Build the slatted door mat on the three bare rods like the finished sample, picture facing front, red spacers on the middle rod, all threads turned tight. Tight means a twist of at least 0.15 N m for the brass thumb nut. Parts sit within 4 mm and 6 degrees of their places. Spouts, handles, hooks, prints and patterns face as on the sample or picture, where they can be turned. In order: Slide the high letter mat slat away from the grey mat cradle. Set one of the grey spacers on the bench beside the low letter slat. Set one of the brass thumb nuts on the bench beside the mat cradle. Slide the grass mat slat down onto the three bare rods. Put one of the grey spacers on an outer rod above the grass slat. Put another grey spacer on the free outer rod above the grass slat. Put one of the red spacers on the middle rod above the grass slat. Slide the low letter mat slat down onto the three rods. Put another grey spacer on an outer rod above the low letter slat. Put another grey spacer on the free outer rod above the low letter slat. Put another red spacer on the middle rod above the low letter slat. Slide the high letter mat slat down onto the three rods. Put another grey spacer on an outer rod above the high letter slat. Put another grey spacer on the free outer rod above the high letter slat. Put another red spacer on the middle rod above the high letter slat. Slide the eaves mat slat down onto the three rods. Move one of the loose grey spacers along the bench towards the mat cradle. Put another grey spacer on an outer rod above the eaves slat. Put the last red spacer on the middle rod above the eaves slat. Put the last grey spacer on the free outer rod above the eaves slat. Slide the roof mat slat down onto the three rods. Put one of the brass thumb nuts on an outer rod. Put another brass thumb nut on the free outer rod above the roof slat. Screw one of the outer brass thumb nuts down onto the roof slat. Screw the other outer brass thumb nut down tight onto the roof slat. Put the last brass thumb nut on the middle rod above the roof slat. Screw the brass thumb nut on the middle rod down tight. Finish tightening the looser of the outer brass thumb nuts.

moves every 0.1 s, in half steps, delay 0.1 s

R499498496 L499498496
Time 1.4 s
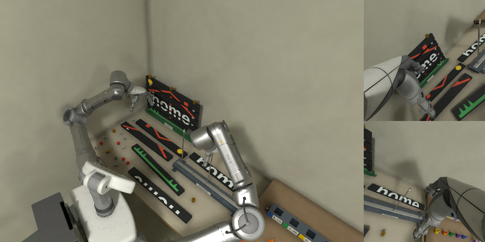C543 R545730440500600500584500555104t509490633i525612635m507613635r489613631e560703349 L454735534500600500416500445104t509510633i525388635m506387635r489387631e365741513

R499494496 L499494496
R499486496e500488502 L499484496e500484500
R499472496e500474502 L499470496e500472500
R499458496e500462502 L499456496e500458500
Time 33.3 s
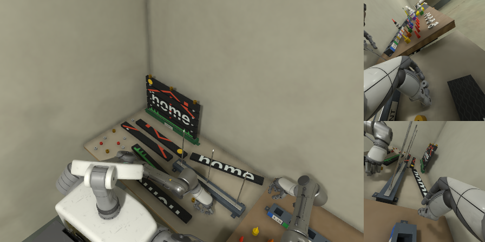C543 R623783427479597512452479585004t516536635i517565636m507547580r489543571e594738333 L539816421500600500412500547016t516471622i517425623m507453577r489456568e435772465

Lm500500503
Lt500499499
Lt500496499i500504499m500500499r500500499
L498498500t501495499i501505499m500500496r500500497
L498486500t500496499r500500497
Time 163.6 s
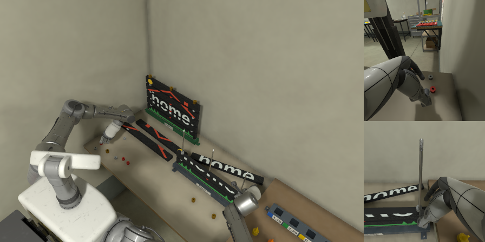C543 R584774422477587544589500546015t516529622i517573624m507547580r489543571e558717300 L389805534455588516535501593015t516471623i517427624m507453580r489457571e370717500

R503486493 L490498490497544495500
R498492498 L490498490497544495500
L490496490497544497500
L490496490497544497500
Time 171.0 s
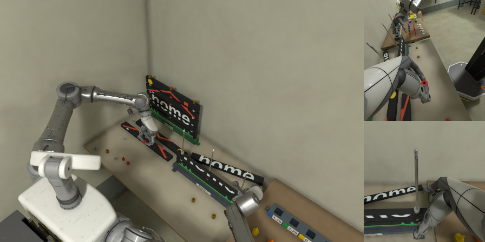C543 R584772422477587544589500546104t509490633i525612635m507613635r489613631e558715300 L466757486471593479413483546004t517464622i519434624m507452570r489454563e375690498

R498498498 L572472475502450489500e515470493
L572472475502452489500e517470492
L572472475503452487500e520462489
L572472475504450489500
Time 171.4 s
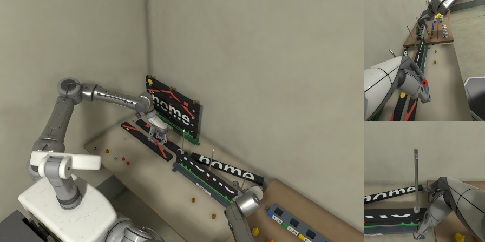C543 R584772421477587544589500546104t509490633i525612635m507613635r489613631e558715300 L480752481483595473402488517004t517464622i519434624m507452570r489454563e378682496

L570472476504450489500
L572472475502452489500
L572472473502452489500e552436468
L572472473500452490500e559438464
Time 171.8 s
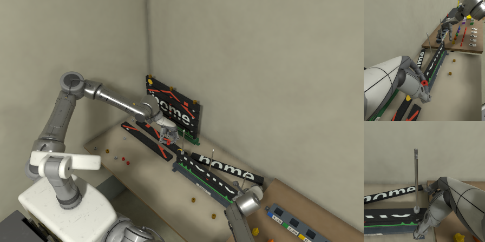C543 R584772421477587544589500546104t509490633i525612635m507613635r489613631e558715300 L496747476499596471402493482004t517464622i519434624m507452570r489454563e387670491

L569472472498452490500e556458469
L568474472498452490500
L568474474498452490500
L570472476498452490500
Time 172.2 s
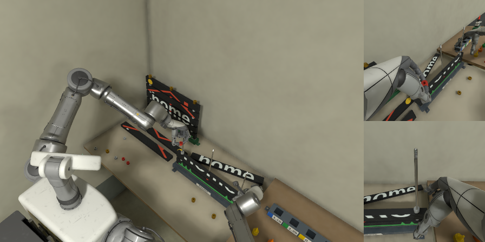C543 R584772421477587544589500546104t509490633i525612635m507613635r489613631e558715300 L512742471514595471413498450004t517464622i519434624m507452570r489454563e398665486

L570474474496452493500t500496499m500499499r500500499
L569474472496452493500e576504472
L569474472498452492500e580498463
L569474472498452492500e584496454
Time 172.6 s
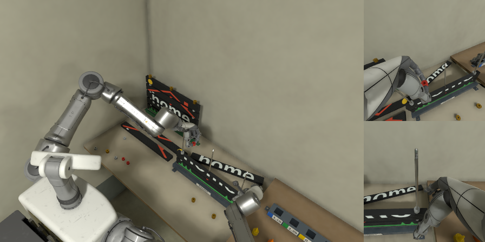C543 R584772421477587544589500546104t509490633i525612635m507613635r489613631e558715300 L527736465527593476435499424005t517464622i519434623m507451570r489454562e412665480

L564476475496454493500e581498451
L554478477497462495500e571498451
L539484483499472496500
L522490489501482496500
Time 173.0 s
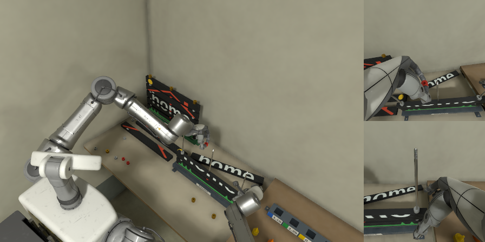C543 R584772421477587544589500546104t509490633i525612635m507613635r489613631e558715300 L540732461536592483458499409005t517464622i519434623m507451570r489454562e426664471

L507494496t500496499
Lt499497500i500503499m500501501r500500501
Lt499497500m500501502r500501502
Lm500501503r500501503
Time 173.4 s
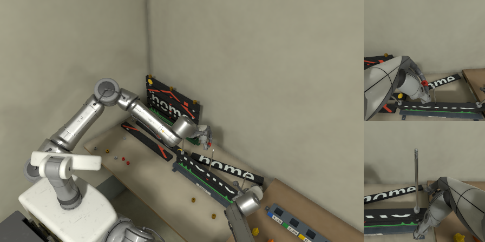C543 R584772422477587544589500546104t509490633i525612635m507613635r489613631e558715300 L541732461538591484462500408005t517465623i518434624m507452571r489455563e428664470

Lt500497499
hold
hold
L502498498
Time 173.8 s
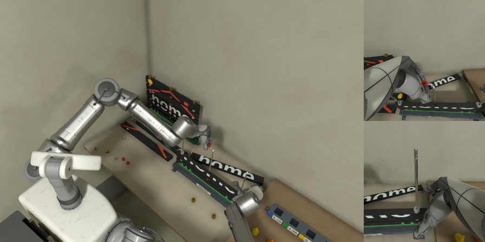C543 R584772421477587544589500546104t509490633i525612635m507613635r489613631e558715300 L542732461538591484462500408005t517465622i518434624m507453573r489455565e428664470

L509500494
L516502488
L519504485
L516504488
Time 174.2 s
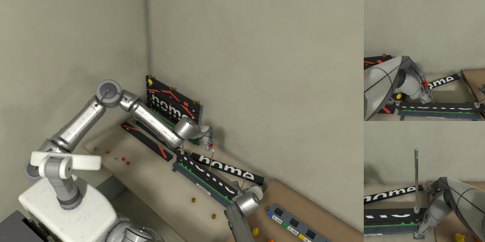C543 R584772421477587544589500546104t509490633i525612635m507613635r489613631e558715300 L545733459538591485462500408005t517465622i518434624m507453573r489455565e431666468

L510506491
L505506495
L500508498
L498508498
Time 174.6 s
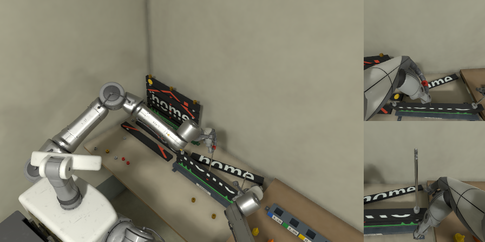C543 R584772421477587544589500546104t509490633i525612635m507613635r489613631e558715300 L547734458538591484462500408005t517465622i518434624m507453573r489455565e433667467

L496508499
L496504499
L496502499
hold
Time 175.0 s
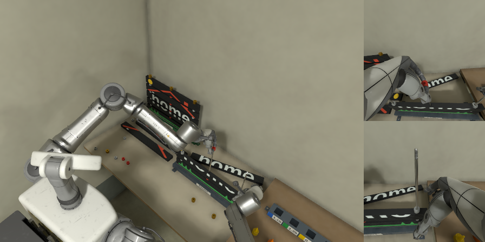C543 R584772421477587544589500546104t509490633i525612635m507613635r489613631e558715300 L547736458538591485462500408005t517465622i518434624m507453573r489455565e434668467

hold
hold
R494476493t501506501i500497501m500496500r500497500 L498500500e507500494
R492452483t501509501i500493501m500493500r500493500 L498504500
R490424474t502511500i500490500m500490500r500490500 L496506499
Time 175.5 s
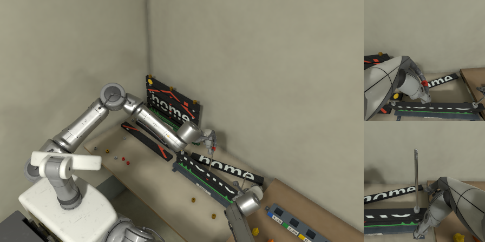C543 R584769421477587544589500546101t509493634i525611635m506611635r489611631e558711298 L547737458538591484462500408005t517465622i518434624m507453573r489455565e434668467

R486408466t502510500i500490499m500490500r500489500 L493510497
R484394465t502510500i500491499m500489500r500490500 L496512499
R484390465t502510500i500491500m500489500r500490500 L496516501t499497499m500500501r500500501
R485396469t501505500m500490500r500490500 L498532500t499497499
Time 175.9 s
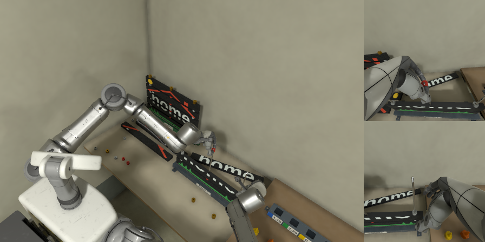C543 R582750414477587544589500546075t511506634i525597635m506597635r489598631e552693291 L547739458538591484462500408005t517464622i518434624m507453573r489455565e434670468

R487406478500498498500t501504500i500494500m500495500r500495500 L498550498t499497499
R491434506497494497500i500498500m500499500r500496500 L498572500t499497499e520546506
R492466539495490495500t501515499i500492500m500497500 L498588500t499497499e522556505
R497500575490486494500t500501500i500498500m500498500 L498600500t499497499e522566507
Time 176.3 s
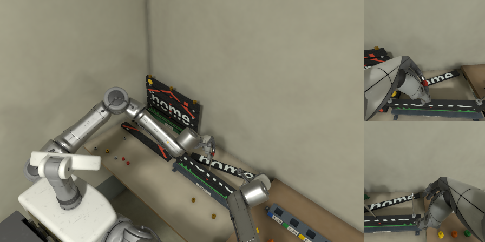C543 R580734412478588543588499548063t512512634i525591635m506590635r489590631e551689292 L547751458538591485462500408005t517465622i518434624m507453573r489455566e437678469

R498522599490482490500t500507500i500495500m500496500 L498602502t499497499e520572508
R499534611489482488500t499494500i500502500m500501500 L498598500t499497499e521572503
R496536610491482488500m500501500e543578624 L496588499t499497499
R496534608491482488500e530560622 L495566497500500500500t499497499
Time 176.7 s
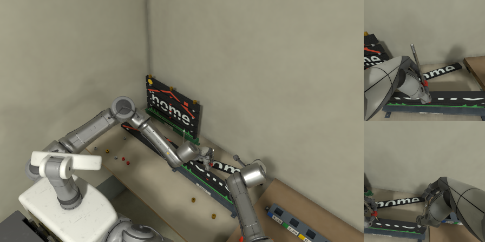C543 R580739432478592533581498559055t513516634i525587635m506588635r489589631e563708314 L548773458538591484462500408005t517465622i518434624m507453573r489455566e441692470

R496534608491482488500 L496544499t499497499
R497536612491482488500 L496524499t499497499
R499538611491484488500 L496512501t499497499i500502499
R500540609491484488500 Lt500499500i500501500
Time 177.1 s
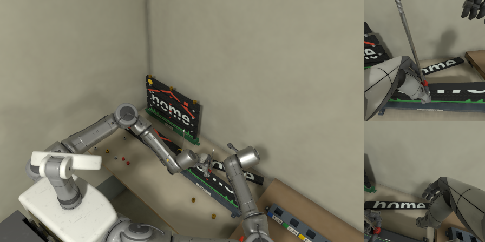C543 R580748458482596522571497571060t512513634i525588635m506589635r489589631e565717340 L547782458538591484462500408005t517464622i518434624m507453573r489455566e442698470

R501544602493484485500 Lt500501500i500499500
R502554590493482485500
R502570571491482488500 Lt500501500i500499500
R506588552491482488500e478534565 Lt500501500i500499500
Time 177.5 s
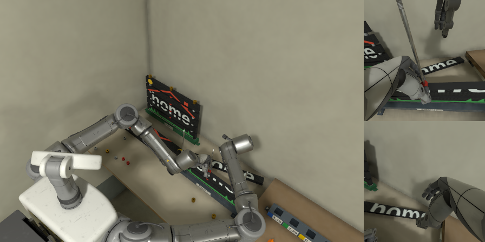C543 R581757475487598514562497579060t512513634i525588635m506589635r489589631e562723361 L547782458538591484462500408007t517466622i518432624m507453573r489455566e442698470

R508602535493484487500e479542552 Lt500503500i500497500
R510608526493484487500e477546544 Lt499505500i499495500m500500502r500501502
R510612524491484488500e472548547 Lm500500504r500501504
R509608523491484488500e470544548 Lm500500505r500501504
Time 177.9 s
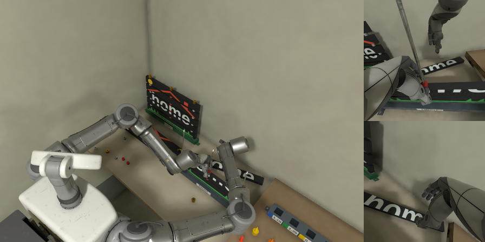C543 R583781484494600505549499587060t512513634i525588635m506589635r489589631e557731371 L547782458538591485462500408013t516470622i518428624m507453575r489456568e442698470

R508598519493484487500e471538546 Lm500500504r500500503
R507574513496488491500e474532537 Lr500500502
R506548507499494494500
R502522502499498496500 Lm500500501
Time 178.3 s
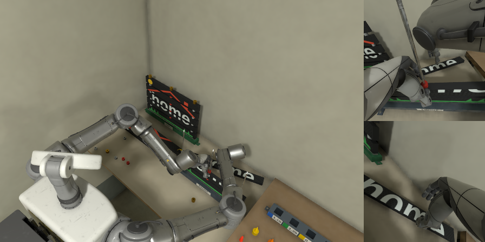C543 R585797487499600500541500591060t512513634i525588635m506589635r489589631e552737378 L547782458538591484462500408015t516471622i517427624m507453579r489456571e442698470

hold
hold
hold
hold
R497508497 L492486502
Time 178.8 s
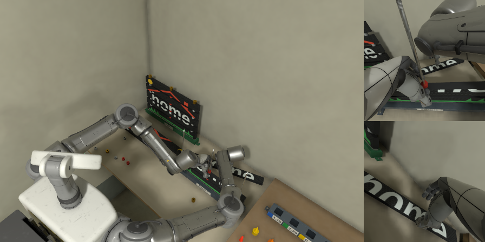C543 R585798487500600500541500591060t512513634i525588635m506589635r489589631e552737378 L547782458538591484462500408015t516471622i517427624m507453580r489456571e442698470

R497518497 L484470504
R498530498 L472454504
R496536499 L460446503e471456517
R496540499 L443444501e458450524
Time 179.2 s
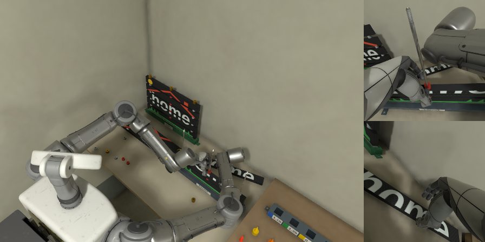C543 R585804487500600500541500591060t512513634i525588635m506589635r489589631e551741379 L544775459538591485462500408015t516471622i517427624m507453580r489456571e437691473

R498536498 L425448497e449448528
R498528498 L412452491e442452532
R495522497t500502500i500498500m500498500r500498500 L403456489e437456531
R498512498t501505500i500495500m500495500r500495500 L405460487e436460527
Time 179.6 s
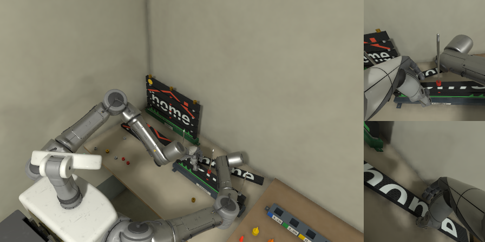C543 R585811487500600500541500591060t512513634i525588635m506589635r489589631e548744381 L528765458538591485462501408015t516471622i517427624m507453580r489456571e425680480

R498504498 L413464489e441464522
Rt501505500i500495500m500495500r500495500 L434472490e456472514
R498498498t501504500i500495500m500495500r500495500 L455482494
Ri500495500m500495500r500495500 L477490497
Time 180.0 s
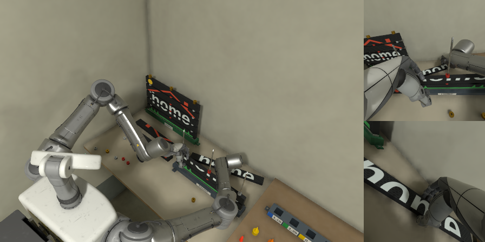C543 R585813487500600500541500591047t513519634i525582635m506582635r489582631e548745381 L512758456538591485462500408015t516471622i517427624m507453580r489456571e415674483

Rt500503501i500495500m500495500r500495500
Rt500499500i500499500m500498500r500495500 L498498498
Rt501513498i499494499m500497499
Rt502527493i499487497m500494498r500497499
